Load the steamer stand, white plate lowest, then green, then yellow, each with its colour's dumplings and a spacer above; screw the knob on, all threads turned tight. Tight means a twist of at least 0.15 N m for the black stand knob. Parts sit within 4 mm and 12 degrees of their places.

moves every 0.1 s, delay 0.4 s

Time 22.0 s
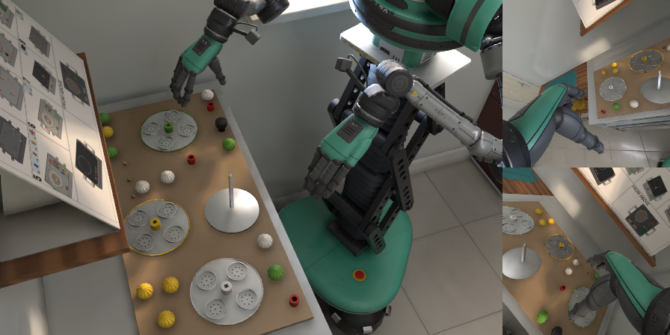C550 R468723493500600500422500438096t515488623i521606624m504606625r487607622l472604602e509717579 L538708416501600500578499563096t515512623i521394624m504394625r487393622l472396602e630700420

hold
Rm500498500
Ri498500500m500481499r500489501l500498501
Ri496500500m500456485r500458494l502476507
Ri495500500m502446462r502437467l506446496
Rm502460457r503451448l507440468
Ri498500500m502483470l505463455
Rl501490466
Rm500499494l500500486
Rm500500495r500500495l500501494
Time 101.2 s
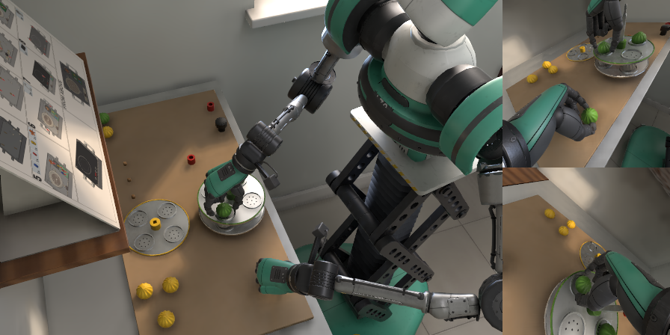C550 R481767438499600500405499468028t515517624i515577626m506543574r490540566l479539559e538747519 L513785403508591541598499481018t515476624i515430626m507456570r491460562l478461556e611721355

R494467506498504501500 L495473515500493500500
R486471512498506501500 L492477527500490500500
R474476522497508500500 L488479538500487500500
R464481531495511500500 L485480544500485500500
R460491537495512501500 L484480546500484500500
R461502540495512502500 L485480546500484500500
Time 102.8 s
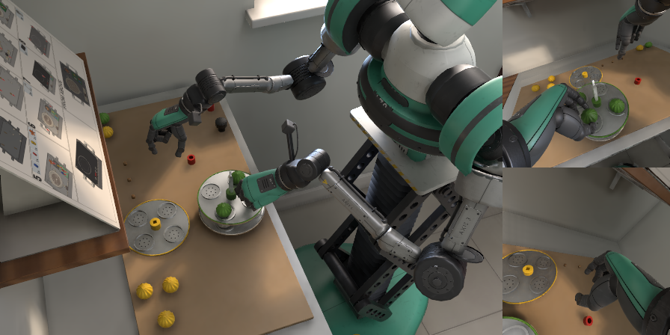C550 R440757479491598481401494515028t515517624i515577626m506543574r490540566l479539559e534744531 L499763445487591540594499533017t515476624i515431626m507456569r490459561l479460555e592741382

R462512542495513502500
R463512542495513502500
R462512541495513502500e480489500
R462512541495513502500
R462512541495513501500
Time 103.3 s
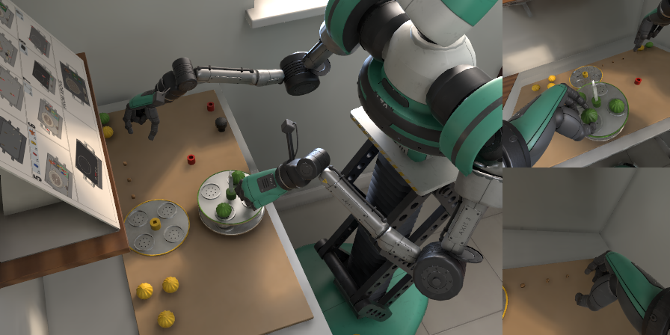C550 R420763501484595474408495538028t515517624i515577626m506543574r490540566l479539559e529741531 L499762445487591540594499533017t515476624i515431626m507456569r490459561l479460555e592741382

R464511540495512501500
R470509533496510501500
R478506524498508501500
R488502513 Lt499495499i501505499
R496500504500502501500
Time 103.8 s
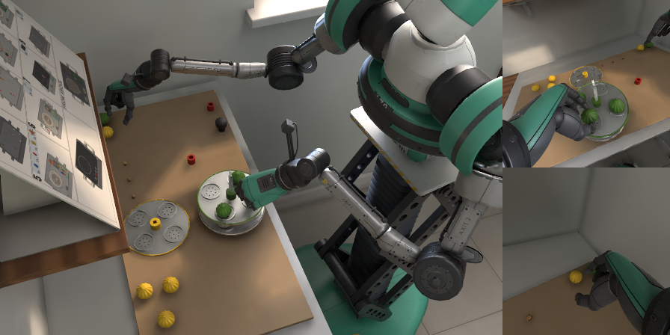C550 R398770526474591468420499561028t515517624i515577626m506543574r490540566l479539559e516733530 L499762445487591540594499533017t515475624i515431626m507456569r490459561l479460555e592741381

hold
R500500499
hold
hold
hold
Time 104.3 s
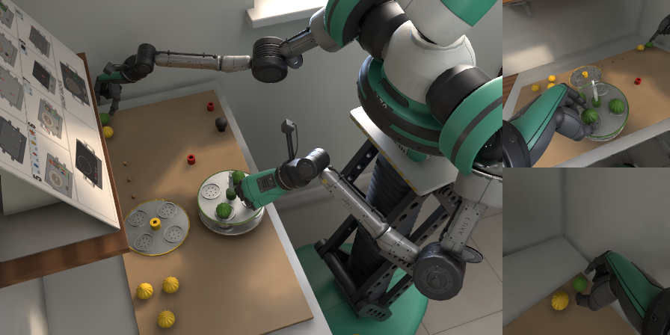C550 R392772533471590468425500567028t515517624i515577626m506543574r490540566l479539559e511729529 L499762445487591540594499533017t514475624i515431625m507456569r490459561l479460555e592741381

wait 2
R494509501 L501506501
R488520503 L501512501
R489523502 L500514501
R494520501 L500512500
R498512500 L500507500
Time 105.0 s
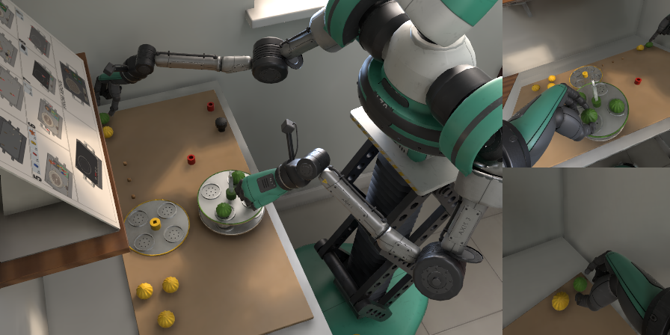C550 R391775533471590468425499567028t515517624i515577626m506543574r490540566l479539559e509728528 L499764446487591540594499533017t514475624i515431625m507456569r490459561l479460555e593741382

hold
hold
Rt500503500i500496499 Lt501497499i500503499
R500501500t500505500i500493499 Lt500499500i500501500
Ri500494500 L500500500t500501500i500499500
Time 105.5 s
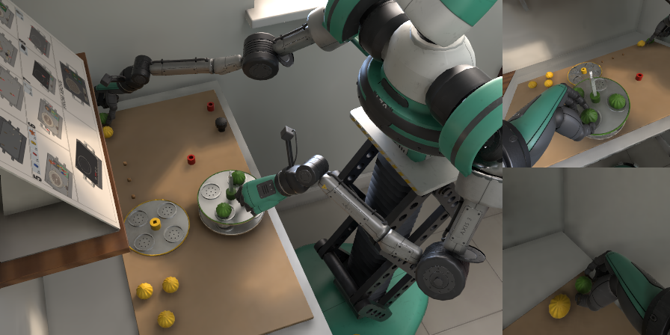C550 R388782533471590468425499567028t515517624i515577626m506543574r490540566l479539559e504723526 L499768446487591540594499533017t514475624i515431625m507456569r490459561l479460555e594742382

Rt500504500i500496500 Lt500501500i500499500
Rt500504500i500496500 Lt500502500i500498500
Rt500501500i500495500 Lt500503500i500498500
Rt500503499i500496499r500500499 Lt500506500i500494500m500500501r500500501l500500501
Rm500500498r500500497l500500498 Lm500500503r500500502l500500502
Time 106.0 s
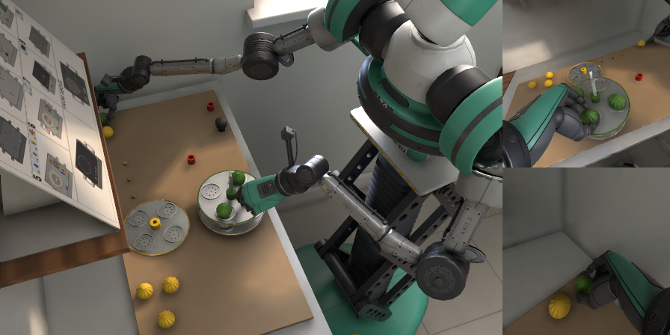C550 R388782533471590468426499567020t515522624i515571625m506543574r490540566l479539559e504723525 L499768446487591540594499533019t514477624i515430625m507456569r490459561l479460555e594742382

Rt500506499i500495499m500500497 Lt501503500m500500504l500501503
Rm500500497r500500497l500500497 Li500499500m500500504r500500502
Rm500500497 Lr500500502l500501502
Rr499501498l500501498 Lr500500502
Lr500500502
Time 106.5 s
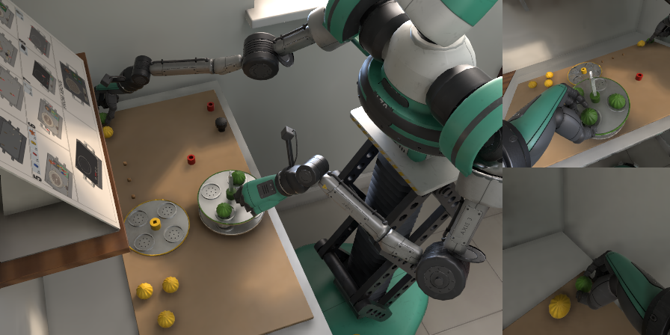C550 R388782533471590468426499567019t515523624i515569625m506543572r491540564l479539558e504723525 L499768446487591540594499533027t514482624i515424626m507456571r490459563l478460557e595742382

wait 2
R501487499500498500500 L502490494
R503476497500496500500 L502482486500499500500e499493488
R512473490500493500500 L496484476500498500500
R522479480500489500500 L488492468500497500500
R531483472500486500500 L480501461500496500500
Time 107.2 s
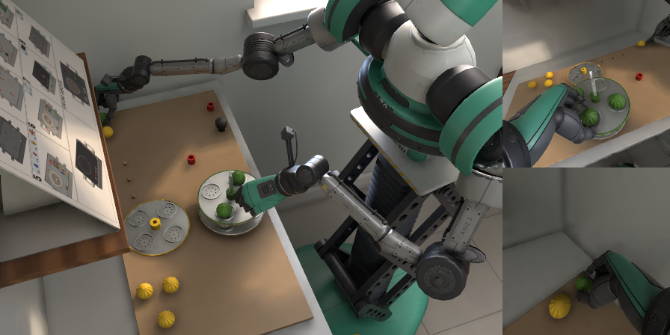C550 R388782533471590468425499567017t515524624i515569625m506543569r490541561l478540555e505724526 L499768446487591540594499533028t515483624i515424626m507456574r490459566l478461559e595742382

R535484467500484500500 L474505458500496500500
R537484465499482500500 L472508456500495500500
R538485465499482500500e526512515 L471508456500495500500
R538485466500482499500e523509515 L472508456500495500500
R538485465500482499500 L471508456499495501500
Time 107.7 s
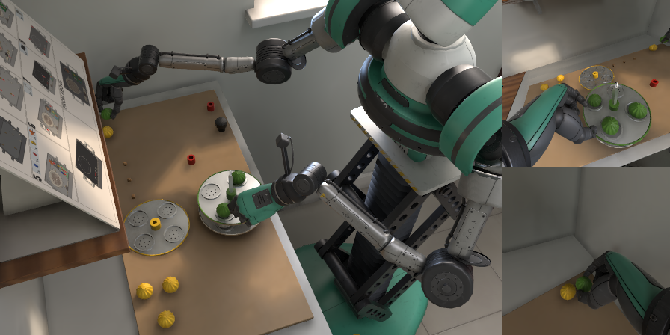C550 R398770524476590464415498552017t515524624i515568625m506543569r490541561l478540555e518734531 L493764430485591539593499538028t515483624i515424626m507456574r490459566l478461559e594737375

R538487465499482499500 L471509456499495501500
R538488464499482499500 L471507456500495501500e485490495
R538491464499482499500 L472507456500495500500e483489496
R539493464499482500500 L472508456500495500500e481489499
R539496463500482500500 L471508457500495501500e479489502
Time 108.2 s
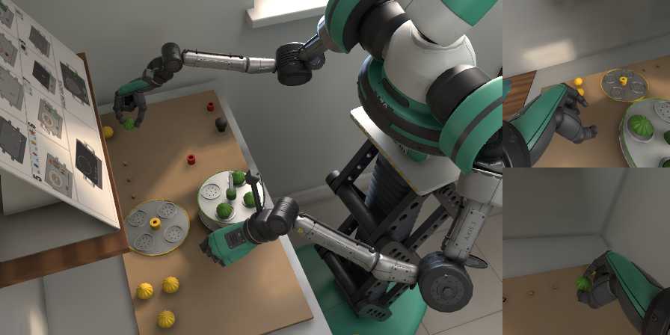C550 R421762503490591459402498520017t515524624i515568625m506543569r490541561l478540555e530740538 L476769404481591537589499546028t515483624i515424626m507456574r490459566l478461559e588733372

R539498463500482499500 L472508459499495501500e477489503
R539500463500482499500 L478507466499495500500
R539502463499483499500 L484505475
R539502463499483500500 L491501487
R539503464499483500500
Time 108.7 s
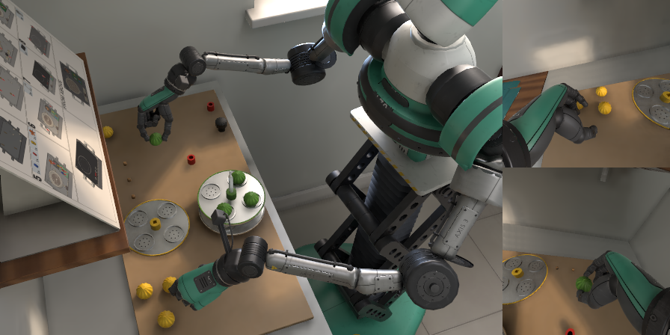C550 R439759486502591459400499491017t515524624i515568625m506543569r490541561l478540555e538742540 L462773383478591536585499553028t515483624i515424626m507456574r490459566l478461559e577727371

R539503464500483500500
R537503465500483499500
R530502471500486499500 L500500500500499500500
R522501479500490500500
R512500489 L500500501
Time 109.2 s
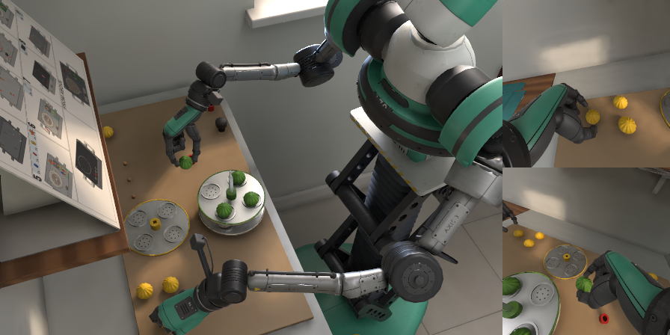C550 R460760466515591461408499461017t515524624i515568625m506543569r490541561l478540555e542743540 L456774374477591535583499556028t515483624i515424626m507456574r490459566l478461559e573725372

R504500497499498499500
hold
hold
hold
hold
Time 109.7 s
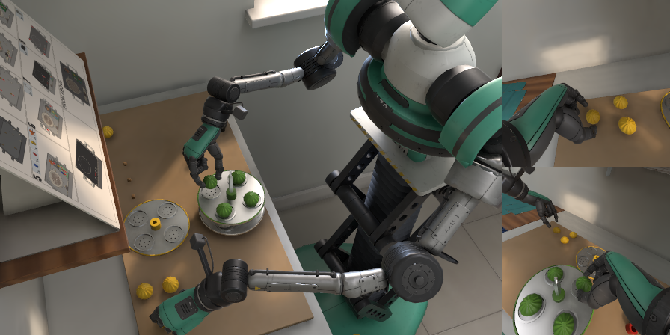C550 R473761455523591465417500445017t515524624i515568625m506543569r490541561l478540555e542744539 L457775374477591534583500556028t515483624i515424626m507456574r490459566l478461559e573725372

hold
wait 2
R500510500
R501519499t500503500m500500499
R501516499t500501500i500499500m500500499
Rt500499500i500501500m500500501
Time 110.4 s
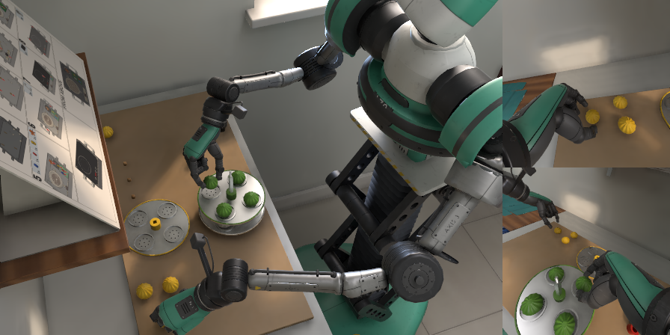C550 R473761455523591465417500444017t515524624i515568625m506543569r490541561l478540555e542744539 L457775374477591534583500556028t515483624i515424626m507456574r490459566l478461559e573725372

Rt500499500i500502500m500500501
Rt500498500i500502500
Rt500497500i500503500
Rt500494500i500506500m500500501r500500501l500500501
Rt500496500m500500502r500500502l500500502
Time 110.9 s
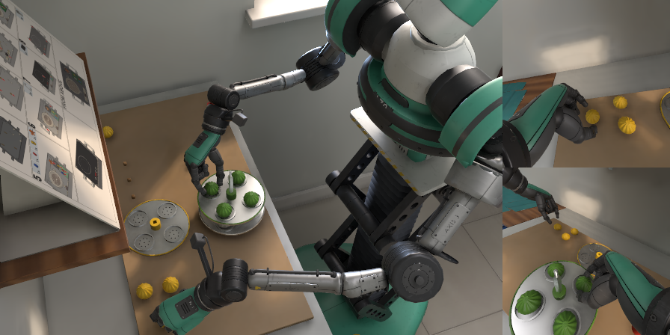C550 R473767455523591465417500444019t514523624i515570625m506543569r490541561l478540555e544744539 L457775374477591534583500556028t515483624i515424626m507456574r490459566l478461559e573725372

Rm500500504r500499503
Rt501499500r500499503l500500502
Rr500500502
Rm500500501r500500502l501500501
hold
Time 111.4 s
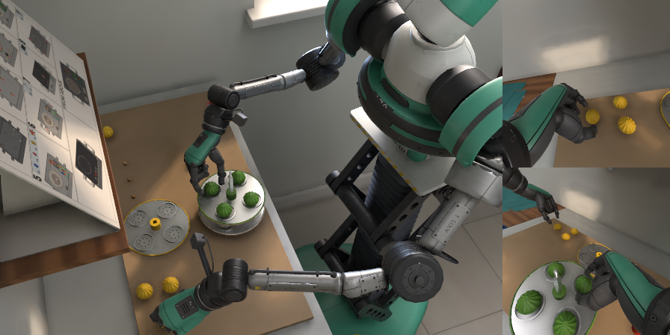C550 R473767455523591465417500444027t514518624i515576625m506543571r490541563l478540557e544744539 L457775374477591534583500556028t515483624i515424626m507456574r490459566l478461559e573725372

Rl501499501
hold
R499498501
R497491506500499500500
R494485512500497500500
R490488520500493501500
R488497528500490500500t500503500i500497500
R485505536500487500500t500505500i500495500
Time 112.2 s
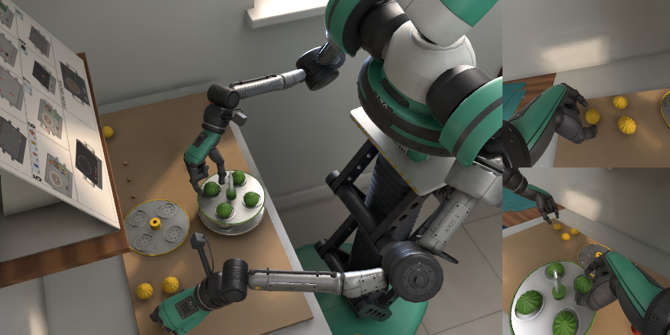C550 R472764457524591465417500444028t515517624i515576625m506543574r490540566l479539559e543744540 L457775374477591534583500556028t515483624i515424626m507456574r490459566l478461559e573725372

R483510542500485500500t500505500i500495500
R482513544500484500500t500501500i500499500e488489510
R482515543500484500500t500504499i501495499m500500499r500500499l500500499
R482516542500483500500t500501500i500498500m500500501r501500500l500500501
R483516540501484500500t500502500i500497500m500501500r500500499l501500500
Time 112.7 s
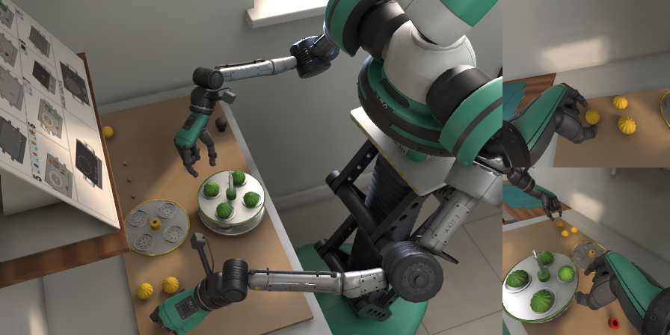C550 R466764472529591470429499429021t515521624i515572626m506543574r490540566l479539559e538738547 L457775374477591534583500556028t515483624i515424626m507456574r490459566l478461559e573725372

R486513532501487500500t500503500i500497500m500501498r500501498l500500498
R490509523501491500500t500501500i500499500m500500501r499500500l500499500
R495505512500495501500i500501500r500500501l500500501
Rm500500502
hold
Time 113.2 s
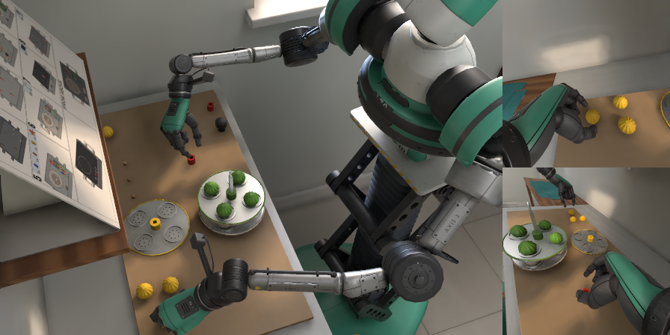C550 R456773495537591480453500412016t515525624i516568625m506544572r490541564l479539558e528733549 L456775374477591534583500556028t515483624i515424626m507456574r490459566l478461559e573725372

hold
hold
hold
hold
hold
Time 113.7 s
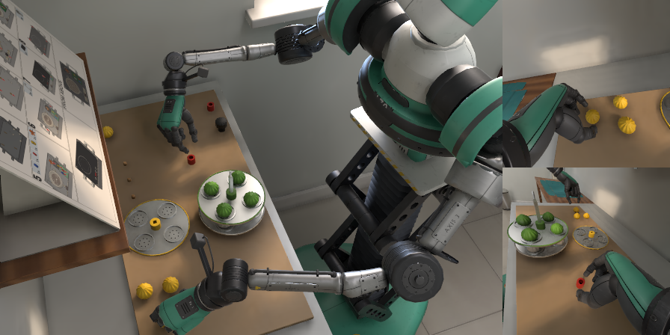C550 R456773497537591481455499411017t515524624i516570625m506543575r490540566l479539560e527732549 L457775374477591534583500556028t515483624i515424626m507456574r490459566l478461559e573725372

hold
R500510494
R500520488
R500524488
R500521494
R500512498
R500504500
R500500500
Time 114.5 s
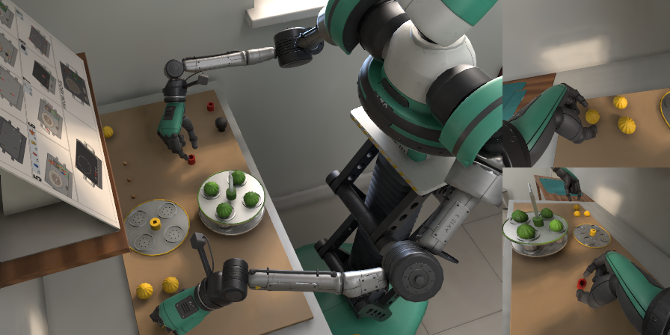C550 R455781493537591481455500411017t515524624i516570625m506543575r490540566l479539560e526733546 L457775374477591534583500556028t515483624i515424626m507456574r490459566l478461559e573725372

Rt500502500i500498500
Rt500505500i500495500
R500500500
Rt500504500i500495500
Rt500504500i500495500
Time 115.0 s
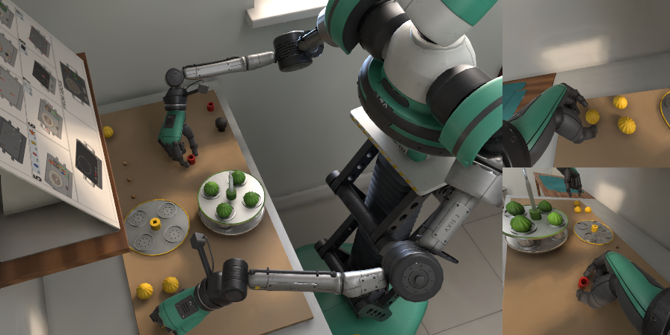C550 R455783493537591481455499411017t515525624i516569625m506543575r490540566l479539560e526734545 L457775374477591534583500556028t515483624i515424626m507456574r490459566l478461559e573725372

R500499500500500499500i500495500
Rt499500500i500499500
Rt500506498i501493498m500500499r500500499l500500499
Rt501513496i502487495m500500497r500500497l500500497
Rt502517495i503484494l501500497
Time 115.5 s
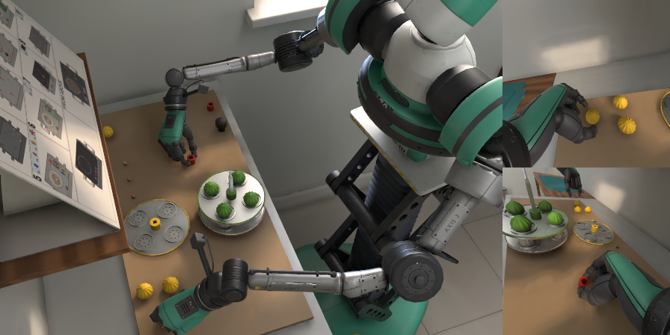C550 R455783493537591481455500411008t516530625i516563626m506544575r490540566l479539560e526734545 L457775374477591534583500556028t515483624i515424626m507456574r490459566l478461559e573725372

Rm500500497r500500497
Rt502517495i502485495m500500497r500500497l501501498
Rm500500497l500500498
Rm500500497r500500497l500500498
Rm500500497l500500498
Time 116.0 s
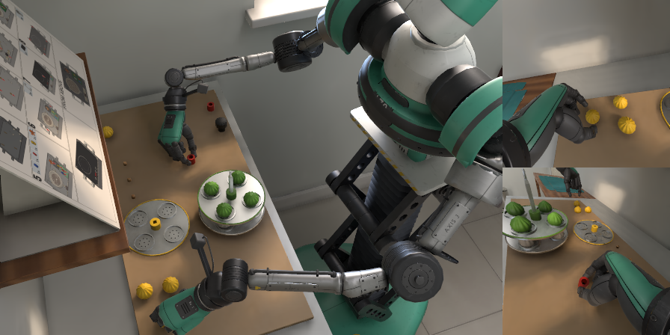C550 R455783493537591481455500411006t515531624i517561625m506544572r490540563l479539557e526734545 L457775374477591534583500556028t515483624i515424626m507456574r490459566l478461559e573725372

R500498500m500500497r500501497l500501498
R501486499
R503472496500498500500m500500497l500501498
R510465486500496500500r499501498
R517463476500495500500
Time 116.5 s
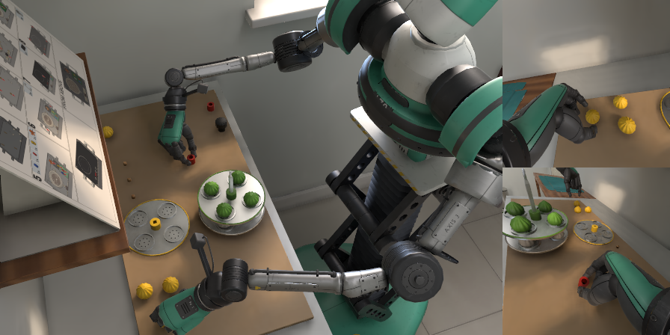C550 R455783493538591481455500411006t515532624i516561625m507544566r490541558l479540553e526734545 L457775374477591534583500556028t515483624i515424626m507456574r490459566l478461559e573725372

R522463469500495500500m500501498r500501499l500501499
R524463467500494500500
R524463466500494500500
R523462466500494499500
R523462466500494499500
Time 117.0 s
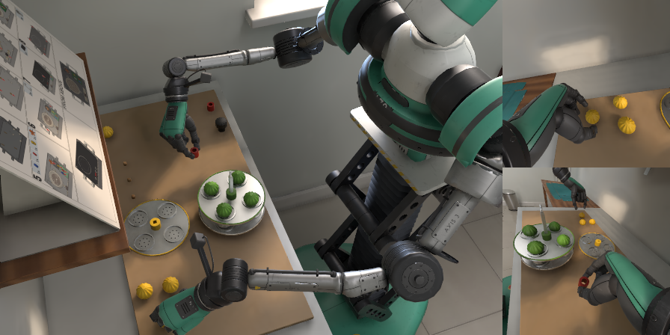C550 R463764482538591484462500407007t515532624i516561625m507545563r490542556l478542551e526733547 L457775374477591534583500556028t515483624i515424626m507456574r490459566l478461559e573725372

R524464466500494499500
R526469464499494500500
R527476462499494500500
R524487467500494499500
R518496474500496499500
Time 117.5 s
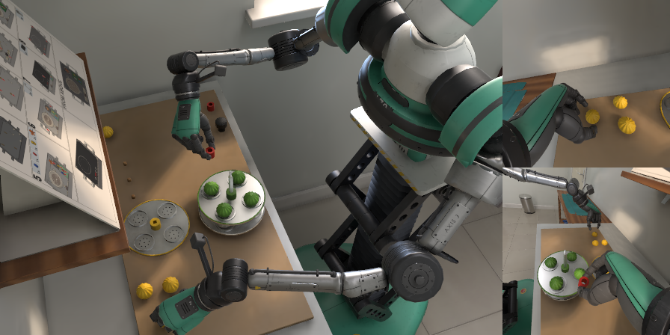C550 R476745464540591489473501404007t515532624i516561625m507545562r490542556l478542551e522732542 L457775374477591534583500556028t515483624i515424626m507456574r490459566l478461559e573725372

R509501486499498500500
hold
R500500501
hold
hold
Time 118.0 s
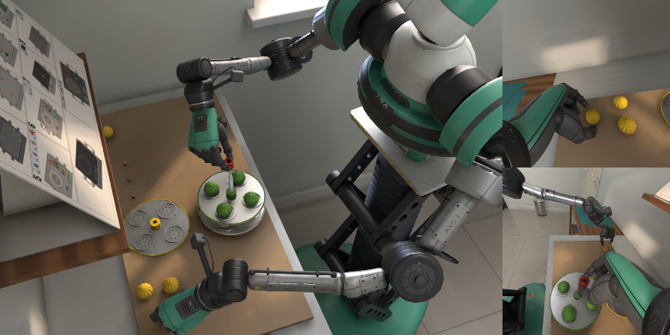C550 R485741450541591492480500402007t515532624i516561625m507545562r490542556l478542551e518733535 L457775374477591534583500556028t515483624i515424626m507456574r490459566l478461559e573725372

hold
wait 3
R501506501
R501512501
R501516501
R500520500
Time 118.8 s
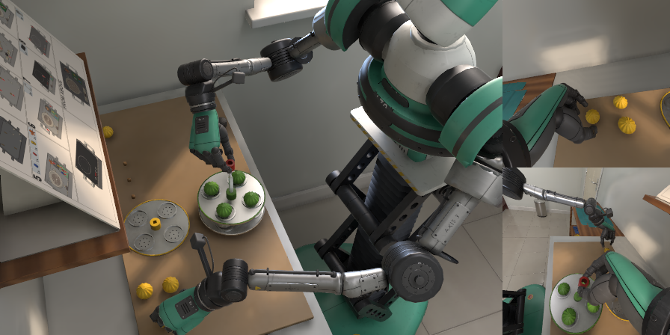C550 R485741451541591492480500402007t515532624i516561625m507545562r490542556l478542551e518733535 L457775374477591534583500556028t515483624i515424626m507456574r490459566l478461559e573725372

R500529500
R500536500
R500534500
R500527500
R500516500
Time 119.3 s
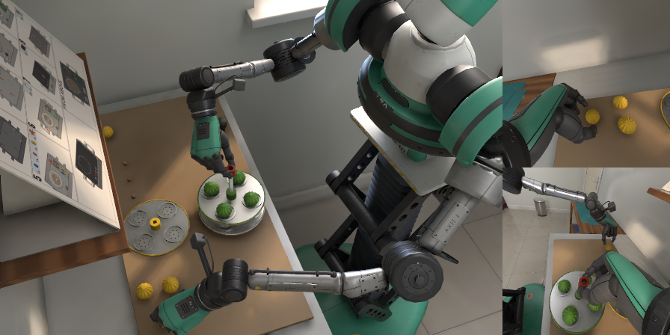C550 R485749451541591492480500402007t515532624i516561625m507545562r490542556l478542551e522735536 L457775374477591534583500556028t515483624i515424626m507456574r490459566l478461559e573725372

R501507500t502512496i501488496r500501500
R500502500t501504499i501496499
Rt500499500i500501500r500499500
Ri500501500r500499500
Rt500498500i500502500
